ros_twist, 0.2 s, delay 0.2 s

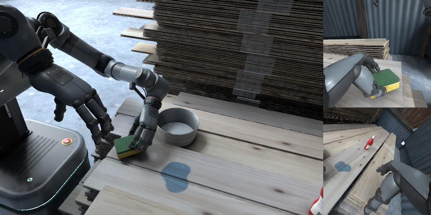R 561 -228 750, 0 0 -100, 100 0 0, 96, tips 17 -13 122, 29 106 124, 6 107 125, -18 107 121. L 542 24 473, -37 -48 -80, -57 79 -21, 52, tips 18 -10 124, 26 -77 125, 6 -80 125, -15 -77 121. Camera 867 -576 1103, -28 76 -58, 94 35 1

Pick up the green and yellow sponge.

right_twist: {linear: {x: 0.000, y: 0.000, z: 0.000}, angular: {x: 0.00, y: 0.00, z: 0.00}}
right_gripper: {position: 0.096}
right_thumb: {thumb_x: 0.000, thumb_y: 0.000, thumb_z: 0.000}
right_index: {index_x: 0.000, index_y: 0.000, index_z: 0.000}
right_middle: {middle_x: 0.000, middle_y: 0.000, middle_z: 0.000}
right_ring: {ring_x: 0.000, ring_y: 0.000, ring_z: 0.000}
left_twist: {linear: {x: 0.148, y: -0.058, z: 0.017}, angular: {x: 0.01, y: 0.01, z: 0.66}}
left_gripper: {position: 0.031}
left_thumb: {thumb_x: 0.000, thumb_y: 0.000, thumb_z: 0.000}
left_index: {index_x: -0.001, index_y: 0.008, index_z: -0.001}
left_middle: {middle_x: 0.000, middle_y: 0.000, middle_z: 0.000}
left_ring: {ring_x: 0.000, ring_y: 0.010, ring_z: 0.000}
